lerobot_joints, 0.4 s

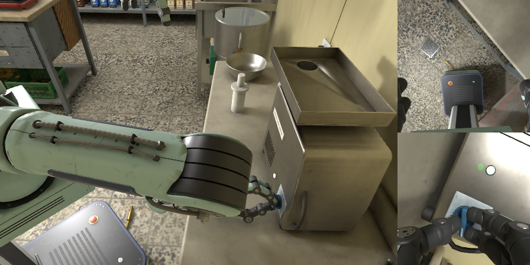R joints 57 64 15 129 47 -142 5, 507 -565 72, 71 -70 -9, 31 20 93, 3, tips 0 -14 176, 15 12 178, -15 10 177. L joints -39 33 -1 77 -46 99 101, 530 -44 430, 0 0 -100, 0 -100 0, 152, tips 0 92 177, 15 -91 178, -15 -91 178. Torso joints 581. Camera 114 -711 669, 50 53 -68, 73 -68 1
{"right_j1.pos": 57.1, "right_j2.pos": 64.4, "right_j3.pos": 14.7, "right_j4.pos": 129.3, "right_j5.pos": 47.0, "right_j6.pos": -142.4, "right_j7.pos": 5.2, "right_grip.pos": 2, "right_thumb_x.pos": 0.0, "right_thumb_y.pos": -14.3, "right_thumb_z.pos": 176.3, "right_index_x.pos": 15.2, "right_index_y.pos": 12.3, "right_index_z.pos": 177.7, "right_middle_x.pos": -15.2, "right_middle_y.pos": 10.4, "right_middle_z.pos": 176.9, "left_j1.pos": -39.0, "left_j2.pos": 33.2, "left_j3.pos": -1.5, "left_j4.pos": 77.2, "left_j5.pos": -45.5, "left_j6.pos": 99.1, "left_j7.pos": 101.1, "left_grip.pos": 100, "left_thumb_x.pos": 0.0, "left_thumb_y.pos": 92.1, "left_thumb_z.pos": 176.6, "left_index_x.pos": 15.2, "left_index_y.pos": -90.6, "left_index_z.pos": 178.0, "left_middle_x.pos": -15.2, "left_middle_y.pos": -90.6, "left_middle_z.pos": 178.0, "t1.pos": 581.4}

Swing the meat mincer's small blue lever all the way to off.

{"right_j1.pos": 40.5, "right_j2.pos": 60.4, "right_j3.pos": -1.0, "right_j4.pos": 130.9, "right_j5.pos": 56.3, "right_j6.pos": -137.6, "right_j7.pos": -29.1, "right_grip.pos": 0, "right_thumb_x.pos": 0.0, "right_thumb_y.pos": 7.1, "right_thumb_z.pos": 166.2, "right_index_x.pos": 15.2, "right_index_y.pos": -3.4, "right_index_z.pos": 171.0, "right_middle_x.pos": -15.2, "right_middle_y.pos": -4.9, "right_middle_z.pos": 170.6, "left_j1.pos": -39.0, "left_j2.pos": 33.1, "left_j3.pos": -1.4, "left_j4.pos": 77.3, "left_j5.pos": -45.5, "left_j6.pos": 99.0, "left_j7.pos": 101.1, "left_grip.pos": 100, "left_thumb_x.pos": 0.0, "left_thumb_y.pos": 92.1, "left_thumb_z.pos": 176.5, "left_index_x.pos": 15.2, "left_index_y.pos": -90.6, "left_index_z.pos": 178.0, "left_middle_x.pos": -15.2, "left_middle_y.pos": -90.6, "left_middle_z.pos": 178.0, "t1.pos": 581.6}
